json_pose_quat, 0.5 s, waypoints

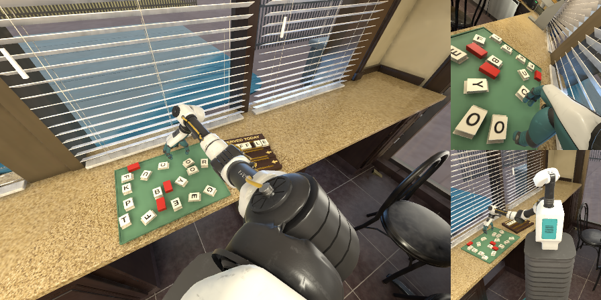R 540 -417 58, 0 0 -100, 60 80 0, 61, tips 15 9 124, 24 85 126, 6 85 125, -10 40 66, -22 39 59. Base. Head -56 46. Camera 37 -75 676, 39 -57 -72, -83 -56 0
{"arm": {"position": [0.540, -0.417, 0.058], "rotation": [0.001, -0.318, -0.948, -0.002], "gripper": 0.061, "thumb": [0.015, 0.009, 0.124], "index": [0.024, 0.085, 0.126], "middle": [0.006, 0.085, 0.125], "ring": [-0.010, 0.040, 0.066], "little": [-0.022, 0.039, 0.059]}, "base": [0.000, 0.000, 0.000], "head": [-0.978, 0.800]}

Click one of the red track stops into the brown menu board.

{"arm": {"position": [0.540, -0.418, 0.057], "rotation": [0.002, -0.318, -0.948, -0.001], "middle": [0.007, 0.085, 0.125], "ring": [-0.010, 0.040, 0.065], "little": [-0.021, 0.039, 0.059]}, "base": [0.070, 0.038, 0.185], "head": [-0.975, 0.800]}
